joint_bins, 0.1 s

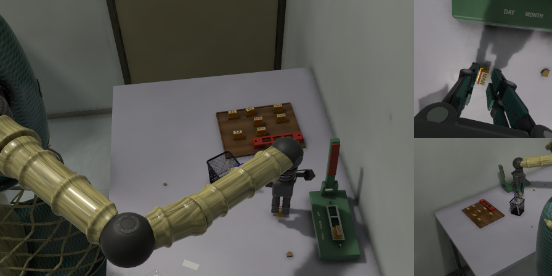R joints 89 64 81 88 -90 -80 53, 774 -522 53, 0 0 -100, -49 -87 0, 25. Torso joints 586. Base. Camera 334 -1285 1340, 19 63 -75, 94 -34 -5

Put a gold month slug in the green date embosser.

128 128 127 128 128 129 128 58 128 128 128 128
